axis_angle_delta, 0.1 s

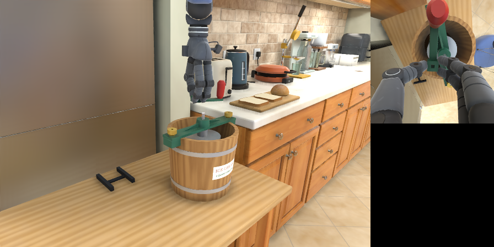R 565 -758 310, 0 0 -100, -71 70 0, 20, tips 0 -21 176, 15 21 178, -15 22 178. Base. Camera 290 39 513, 34 -88 -34, -93 -37 2

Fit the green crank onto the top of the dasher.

position: -2.7 1.5 -0.5; rotation: 0.01 0.04 1.00 16.5; gripper: 0.5; thumb: 0.0 2.3 -1.0; index: 0.0 -1.9 -0.7; middle: 0.0 -1.8 -0.6
base: 0.0 0.0 0.0
